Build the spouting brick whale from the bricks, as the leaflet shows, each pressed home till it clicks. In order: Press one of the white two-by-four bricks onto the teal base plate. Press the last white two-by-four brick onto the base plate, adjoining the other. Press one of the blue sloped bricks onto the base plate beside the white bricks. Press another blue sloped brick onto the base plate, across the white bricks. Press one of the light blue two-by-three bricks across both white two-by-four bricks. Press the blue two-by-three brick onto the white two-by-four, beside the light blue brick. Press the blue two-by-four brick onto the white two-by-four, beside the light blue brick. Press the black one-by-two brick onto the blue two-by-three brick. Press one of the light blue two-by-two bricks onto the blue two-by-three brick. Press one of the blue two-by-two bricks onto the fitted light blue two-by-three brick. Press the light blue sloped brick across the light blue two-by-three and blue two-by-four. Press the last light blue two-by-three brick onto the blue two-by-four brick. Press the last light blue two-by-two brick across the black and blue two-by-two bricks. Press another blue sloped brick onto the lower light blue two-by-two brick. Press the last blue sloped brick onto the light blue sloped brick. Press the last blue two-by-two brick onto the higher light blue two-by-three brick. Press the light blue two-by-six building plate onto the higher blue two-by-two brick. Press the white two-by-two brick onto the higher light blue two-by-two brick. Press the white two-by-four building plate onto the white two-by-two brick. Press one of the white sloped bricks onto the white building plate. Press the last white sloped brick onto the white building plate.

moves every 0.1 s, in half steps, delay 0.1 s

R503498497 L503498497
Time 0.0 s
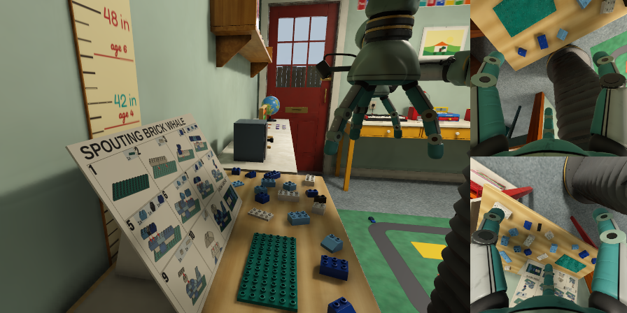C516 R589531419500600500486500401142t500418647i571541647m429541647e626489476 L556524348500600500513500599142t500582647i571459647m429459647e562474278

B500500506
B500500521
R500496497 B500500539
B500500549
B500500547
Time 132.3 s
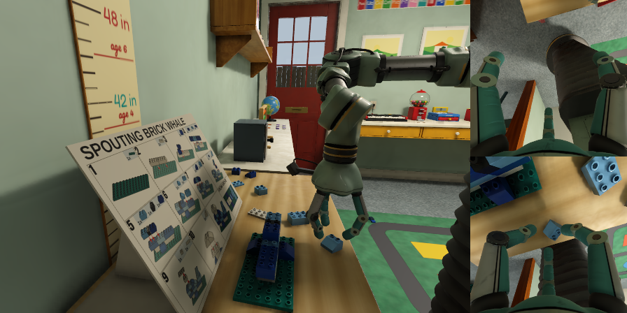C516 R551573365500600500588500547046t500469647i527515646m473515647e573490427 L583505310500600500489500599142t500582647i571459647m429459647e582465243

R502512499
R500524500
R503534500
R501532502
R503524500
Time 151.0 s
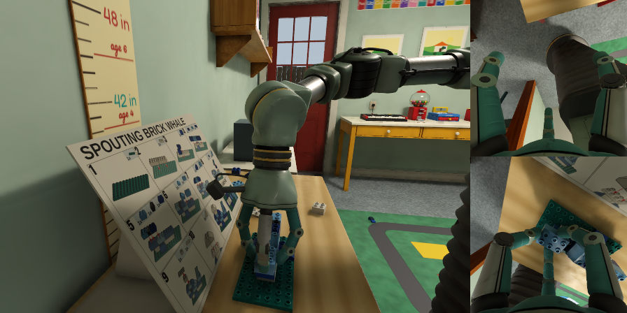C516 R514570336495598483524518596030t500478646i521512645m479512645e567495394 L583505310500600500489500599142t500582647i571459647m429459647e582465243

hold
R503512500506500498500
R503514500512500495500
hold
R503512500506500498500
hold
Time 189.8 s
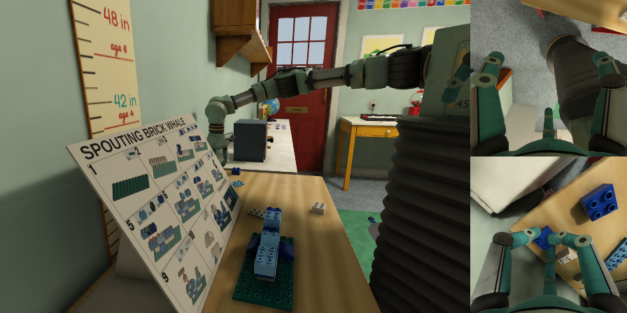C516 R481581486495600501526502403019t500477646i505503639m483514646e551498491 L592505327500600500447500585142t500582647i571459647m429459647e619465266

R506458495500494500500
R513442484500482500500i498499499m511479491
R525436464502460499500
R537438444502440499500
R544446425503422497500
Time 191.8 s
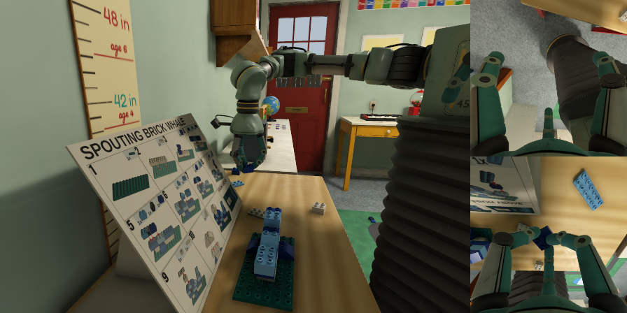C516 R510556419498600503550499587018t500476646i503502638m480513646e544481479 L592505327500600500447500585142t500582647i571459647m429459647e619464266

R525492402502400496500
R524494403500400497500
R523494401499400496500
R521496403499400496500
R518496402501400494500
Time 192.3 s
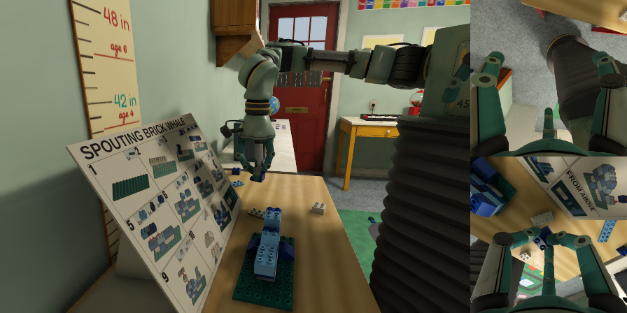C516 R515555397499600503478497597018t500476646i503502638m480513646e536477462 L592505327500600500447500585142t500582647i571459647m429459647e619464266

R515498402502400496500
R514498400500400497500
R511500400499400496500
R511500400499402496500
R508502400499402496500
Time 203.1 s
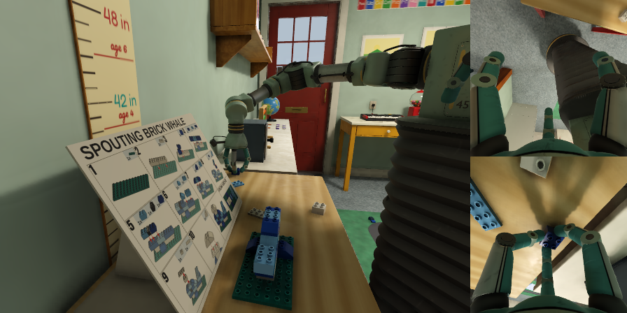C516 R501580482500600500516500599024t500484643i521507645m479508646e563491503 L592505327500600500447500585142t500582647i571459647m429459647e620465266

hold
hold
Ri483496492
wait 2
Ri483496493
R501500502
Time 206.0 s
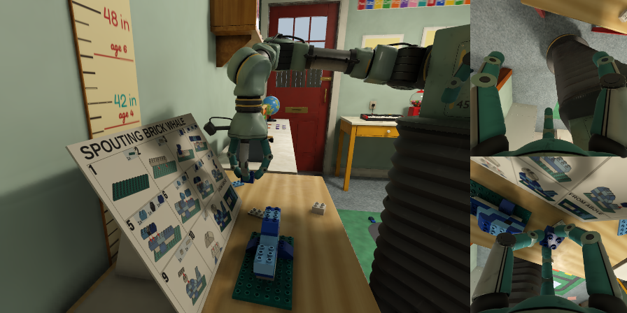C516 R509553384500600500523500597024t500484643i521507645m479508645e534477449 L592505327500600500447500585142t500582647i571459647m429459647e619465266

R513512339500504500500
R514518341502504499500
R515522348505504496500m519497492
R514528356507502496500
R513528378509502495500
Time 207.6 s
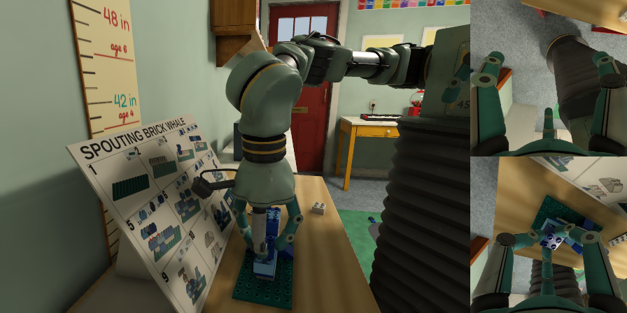C516 R513563335505600508526491596024t500485643i521507645m479508645e541488393 L592505326500600500447500585142t500582647i571459647m429459647e619464266

R504508505
R504506505
hold
hold
hold
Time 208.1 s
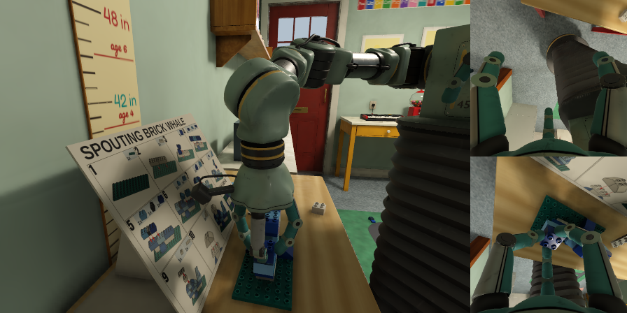C516 R513564335505600508527491596024t500485643i520507645m479509645e541489393 L592505326500600500447500585142t500582647i571459647m429459647e619464266

R504504505
R503506503
R503508503498500501500
R503510503
R501514504
R501516504
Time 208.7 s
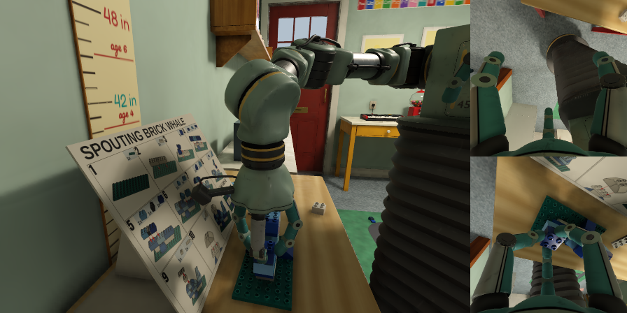C516 R513565335505600507527492596024t500485643i520508645m479509645e542490393 L592505327500600500447500585142t500582647i571459647m429459647e619464266

hold
hold
R504504505t500501499i487496495m514496494
R504500505t500501500i495499499m505499499
R504498505t500499500i500501500m499500500
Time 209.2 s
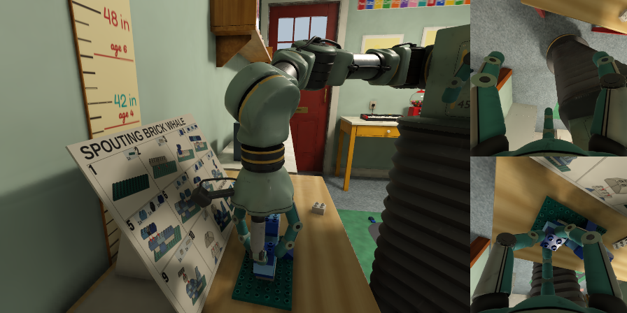C516 R513565335505600507527492596024t500485643i520508645m478509645e542490393 L592505326500600500447500585142t500582647i571459647m429459647e619465266

R503498503t500498500i501501500m498501500
Rt500496500i502502500m498502500
R504496505t500495500i503502500m497502500
R504492505t500490502i505506501m496505501
R502488506t500490503
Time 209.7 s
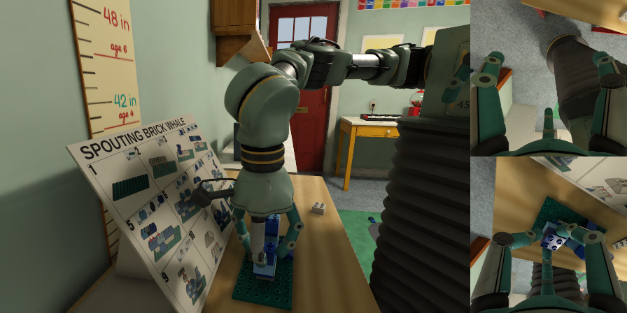C516 R513565335505600507527492596035t500479643i524510645m474512646e541490393 L592505326500600500447500585142t500582647i571459647m429459647e619464266

R502480506t500491503m499503501
R502474506i501502501
R502468506495500504500t500497501m501501500
R504468505489500506500i500501501
R505472506488500507500
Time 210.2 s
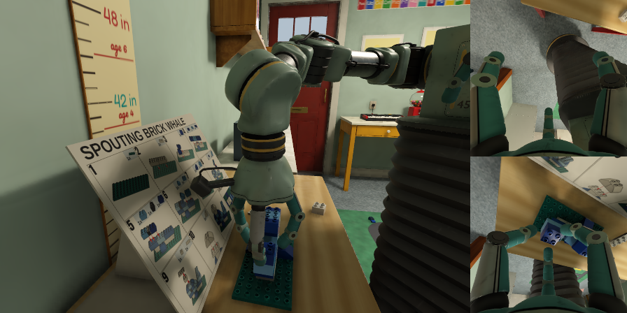C516 R512560335503600505527494596045t500470646i527515647m473515646e540486396 L592505326500600500447500585142t500582647i571459647m429459647e619464266

R505478506489500506500
R504486505494500505500
hold
R503496503498500501500
R503498503
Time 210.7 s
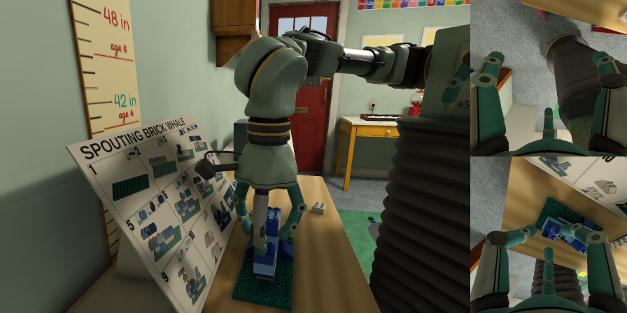C516 R513558335500600500527500596045t500470646i527515647m473515646e538484400 L592505326500600500447500585142t500582647i571459647m429459647e619464266

hold
hold
hold
hold
R502500506
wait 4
Rt500492503i506504502m493504503
Rt500476505i521512504m479512505
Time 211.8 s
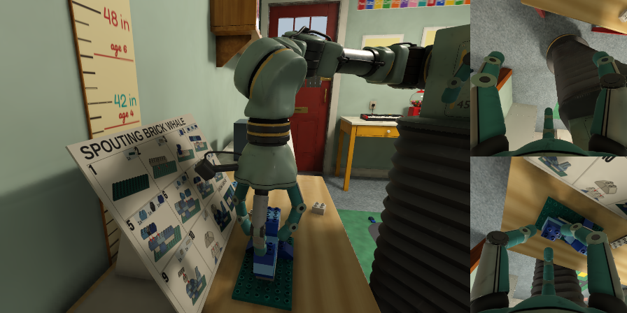C516 R513558335500600500527500596048t500468647i527516647m472516647e538484401 L592505326500600500447500585142t500582647i571459647m429459647e619464266

Rt500460503i535520502m465520503
Rt500460499i538522498m463522498
Rt500471495m473516495
Rt500485496i514508496
hold
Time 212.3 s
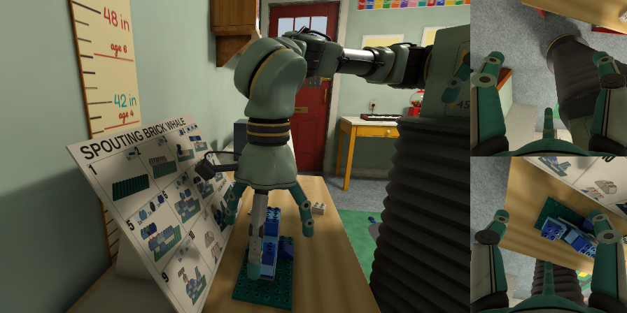C516 R513558335500600500527500596142t500420647i569540648m431540647e538484401 L592505326500600500447500585142t500582647i571459647m429459647e619464266

hold
hold
R508496516500506500500t500509500i495497500m505497500
R515496531500512500500t500513500i490494500m511494500
R524494561500526500500i490494500m510494500
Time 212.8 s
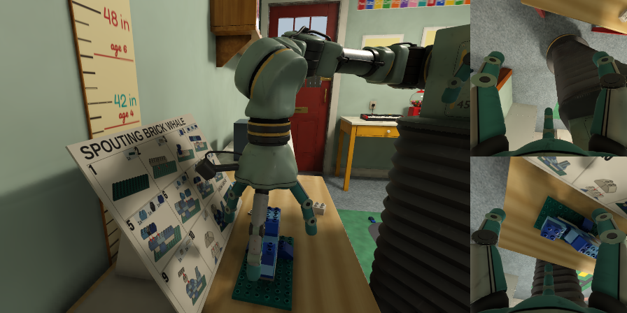C516 R513558336500600500530500596135t500425647i566538647m434538647e537484403 L592505326500600500447500585142t500582647i571459647m429459647e619464266

R533496587500538500500t500508499i491495499m509495499
R538496616500552500500t500506499i491495499m509495499
R545498637499562498500t500505500i491495500m510494500
R542500649499570498500t500505500i490494500m510494500
R537502653499574498500t500507500i489494500m511494500
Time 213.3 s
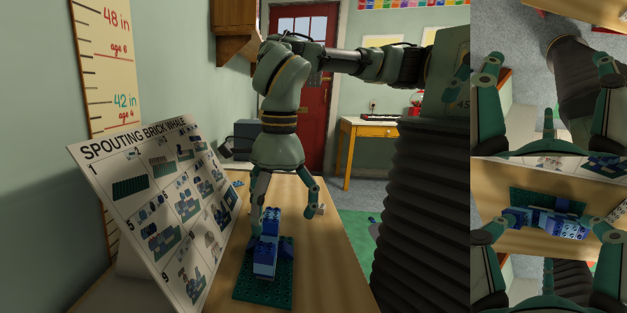C516 R521557360500600499562501578106t500436647i552530647m449530647e532481429 L592505326500600500447500585142t500582647i571459647m429459647e619464266

R529502655502576499500t500508500i490494500m510494500
R520504654502578499500t500508500i490494500m510494500
R510506654502580499500t500508500i490494495m510494495
R501508652502582499500t500508500i490494492m510494492
R488510652502582499500t500508500i493496493m507496493
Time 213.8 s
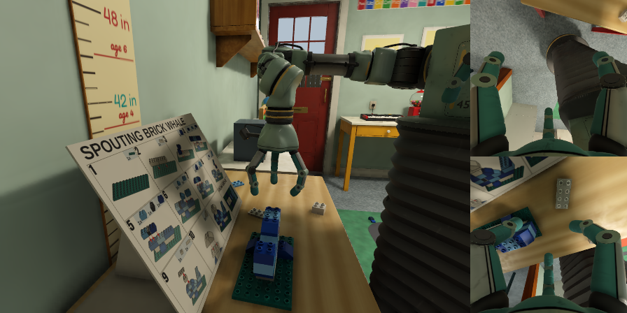C516 R525559392499600499595501531073t500448647i535520643m465520643e536484462 L592505326500600500447500585142t500582647i571459647m429459647e619465266

R478510650502582499500t500511497i496498494m504497494
R467514646500582500500t500512493i496498495m503498495
R457516644500584500500t500512490
R446520640500584500500t500505495
R437524634502582499500t500503495i500500499e538514559
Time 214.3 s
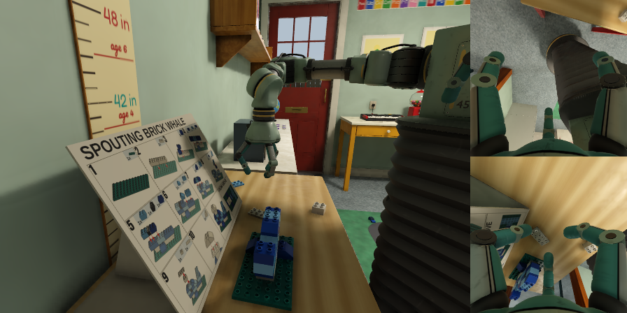C516 R518562423500600500595500470053t500465638i529517635m470517635e548488487 L592505327500600500447500585142t500582647i571459647m429459647e619465266

R427530625500580500500t500502499i499500500m501500500e528512537
R421538619500576500500t500503501i494496498m507496498
R425544601500566500500t500499502i501500500m501500500
R437548580500554500500t500500499i500500499
R457544551501534502500t500500497i503502501m497502501
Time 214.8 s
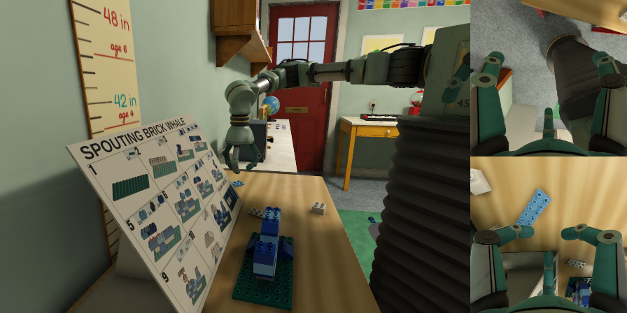C516 R503569445501600499569499428048t500466638i527515634m474515634e553490493 L592505327500600500447500585142t500582647i571459647m429459647e619464266

R476536527501520502500
R492522512
hold
hold
hold
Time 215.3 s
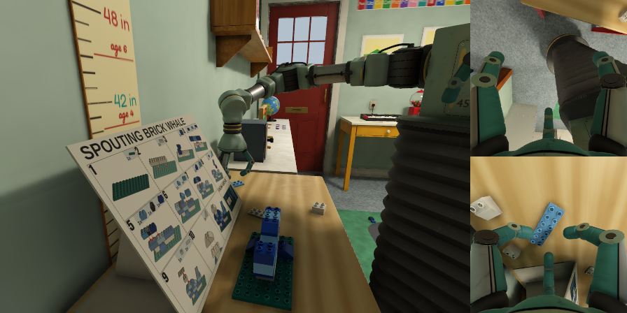C516 R499575450500600500560500420051t500466635i529517635m471517635e552493492 L592505326500600500447500585142t500582647i571459647m429459647e620464266

hold
hold
R500498500
hold
R499498498
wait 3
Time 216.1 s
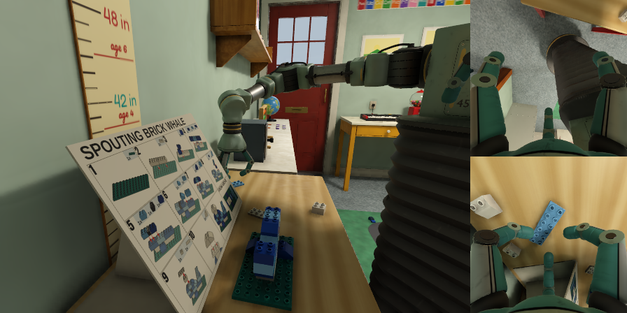C516 R498575450500600500560500420051t500466635i529517635m471517635e552493492 L592505326500600500447500585142t500582647i571459647m429459647e619464266

R503512503
R503526503
R504538502
R503540503
R501538502
R501534502
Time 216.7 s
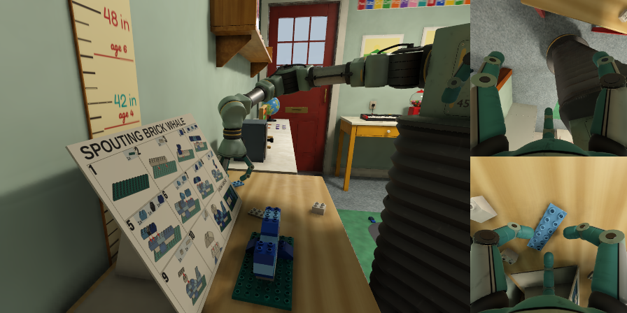C516 R499581450500600500560500420051t500466635i529517635m471517635e551496491 L592505326500600500447500585142t500582647i571459647m429459647e619464266

R501526502
R501518502
hold
Rm499500500
hold
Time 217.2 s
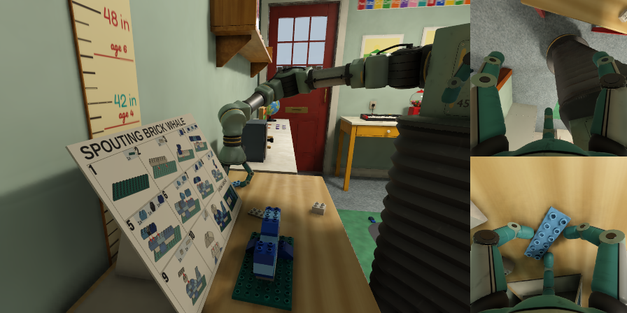C516 R499585450500600500560500420051t500466635i529517635m471517635e551498490 L592505326500600500447500585142t500582647i571459647m429459647e619464266

Rt500509498i493496498m506496498
R503504503t500512498i490494498m510494498
hold
Rt500495500m509494499
Rt500496500i498497498m502497498
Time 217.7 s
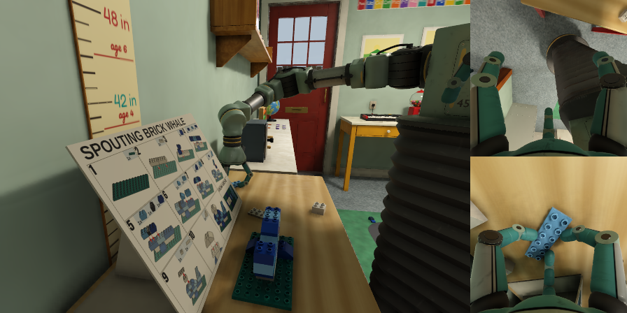C516 R499585449500600500560500420038t500471635i522515634m478515634e551498490 L592505326500600500447500585142t500582647i571459647m429459647e619464266

Rt500499498i496496496m503496496
Rt500504498i494496495m504496495
Rt500505498i494496496m505496496
Ri494495497m505496497
Rt500506497i497495498m504496498
Ri498495499
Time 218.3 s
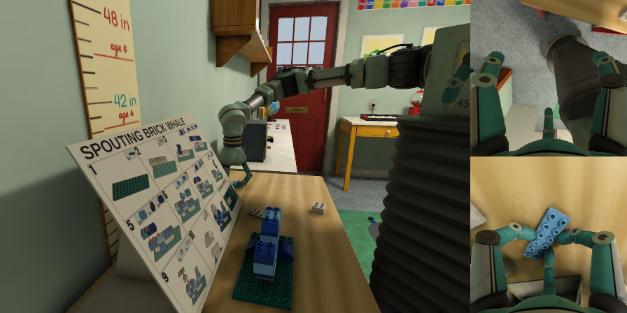C516 R499586450500600500560500420032t500469633i516512631m483512630e551498490 L592505326500600500447500585142t500582647i571459647m429459647e619464266

hold
hold
R501492502m501495499
R501480502
R506458498
R515438487500504500500
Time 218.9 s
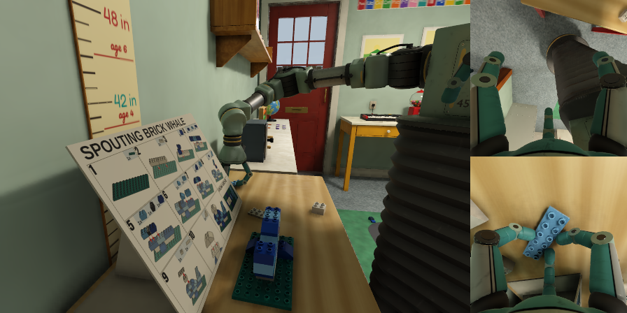C516 R499583450500600500560500420031t500469633i516511631m484511631e551497490 L592505326500600500447500585142t500582647i571459647m429459647e619464266

R533424465500510500500
R556422442500516500500
R572428415500524500500i500495499m500495499e488472489
R581438394500528500500
R579450378499532498500
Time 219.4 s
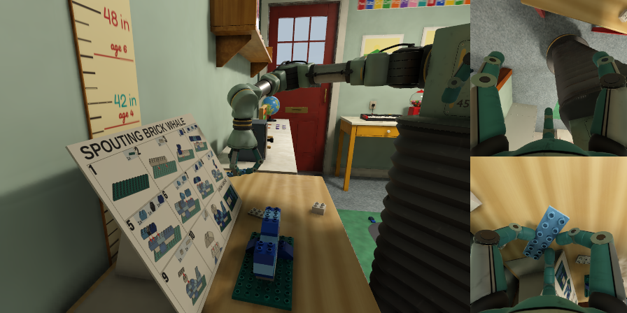C516 R510568436499600500549501413031t500468633i516511631m484511631e551491491 L592505326500600500447500585142t500582647i571459647m429459647e620465266

R575460371499532498500t500506497i497497498m502497498
R563468363499534498500
R555474359499534498500
R542476352499534498500
R532482350499534498500
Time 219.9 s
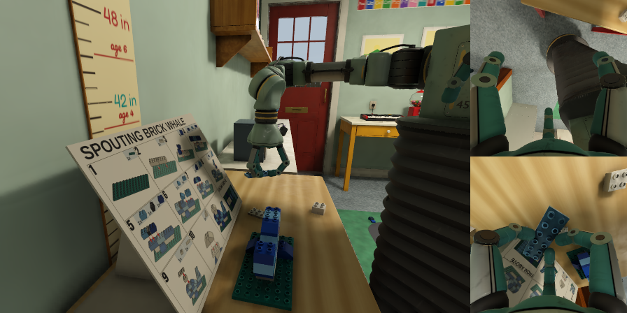C516 R523561406500600500527500404030t500469633i515511630m484511630e541491474 L592505326500600500447500585142t500582647i571459647m429459647e619465266

R519486347499534498500
R508488346499534498500e457504344
R495490346500532500500
R487492345500532500500
R478496347498530501500
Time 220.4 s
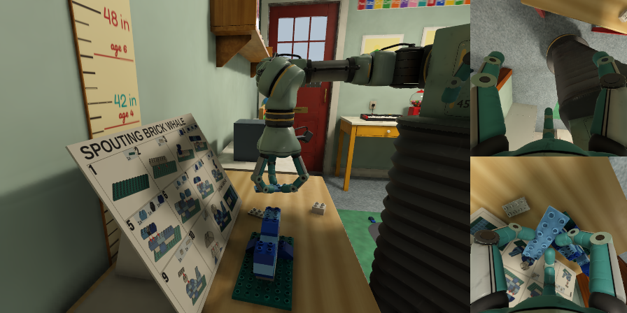C516 R524558373501600501502501400030t500469633i515511630m485511630e532491443 L592505326500600500447500585142t500582647i571459647m429459647e619464266

R471500351498530501500
R463502357498528501500
R459504368498524501500
R463506388498520501500
R467508413498516501500
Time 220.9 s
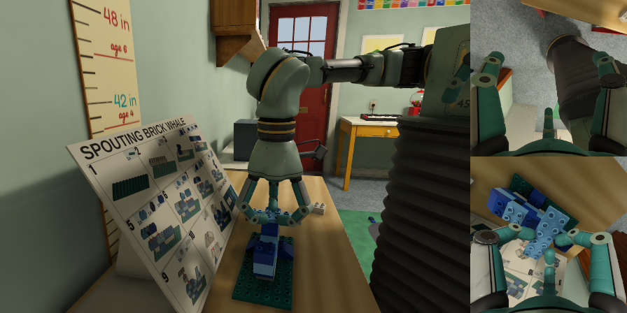C516 R516559342501600501482501402030t500469633i515511630m485511630e535493410 L592505326500600500447500585142t500582647i571459647m429459647e619464266

R477510444
R486512470497506503500
hold
R498504501
hold
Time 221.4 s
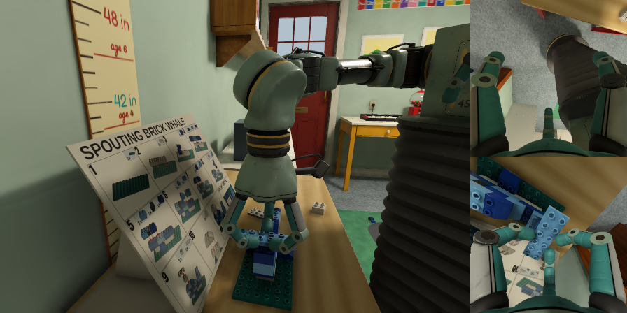C516 R513562334501600500477500403030t500469633i515511630m485511630e538495401 L592505326500600500447500585142t500582647i571459647m429459647e619464266

hold
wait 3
R502498506
hold
hold
hold
